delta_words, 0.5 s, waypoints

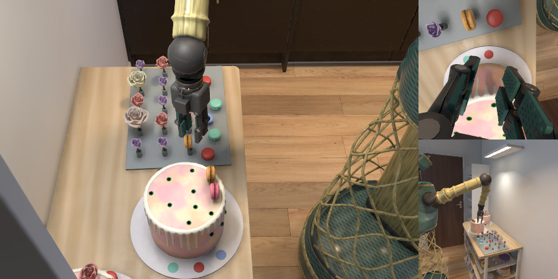R -43 957 746, 3 99 -13, 88 -9 -46, 34. Camera 1169, 0 80 60, 100 0 0

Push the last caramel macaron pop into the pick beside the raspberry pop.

R left 20 down 44 away 63 tipnear 3 ccw 25 tipleft 2
